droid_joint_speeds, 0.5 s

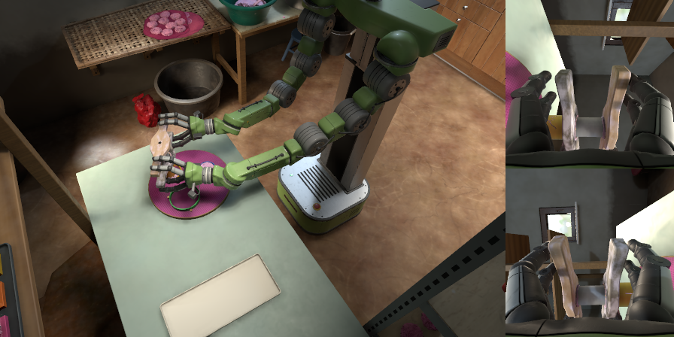R joints -17 11 38 56 95 47 56, 781 -146 151, 93 -36 0, 0 1 -100, 108, tips 18 -61 148, 18 64 148, -18 64 148, -18 -60 147. L joints -3 37 28 25 97 -32 98, 871 33 149, 85 -52 -1, 0 -1 100, 110, tips 18 60 148, 18 -66 148, -18 -64 148, -18 61 148. Torso joints 575. Base. Camera 922 764 1071, -30 -52 -80, -87 49 0

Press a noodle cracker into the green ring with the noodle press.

[0.00, 0.01, 0.00, 0.00, -0.01, 0.02, 0.00, 0.12, 0.000, 0.014, 0.000, 0.000, -0.004, -0.002, 0.000, -0.005, -0.004, 0.000, 0.004, 0.001, 0.00, 0.03, -0.04, 0.00, 0.03, -0.02, -0.02, 0.11, 0.000, -0.010, -0.001, 0.000, 0.006, -0.003, 0.000, 0.004, -0.004, 0.000, -0.005, -0.001, 0.000, 0.000, 0.000, 0.000]
